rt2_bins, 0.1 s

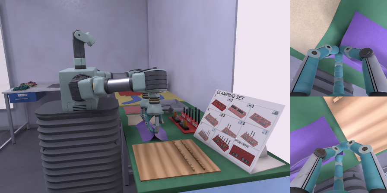R 411 -157 64, 0 -12 -99, -87 -49 6, 7, tips 0 2 144, 11 7 145, -16 9 145. L 405 78 58, 0 12 -99, 86 -50 -6, 2, tips 0 11 145, 7 -4 144, -7 -4 144. Base. Camera 174 -1238 486, 16 97 -20, 98 -17 -3

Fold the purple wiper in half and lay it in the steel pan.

0 128 127 128 128 128 128 255 128 128 128 128 128 128 128 128 128 128 128 128 128 128 128 255 128 128 128 128 128 128 128 128 128 128 128 128
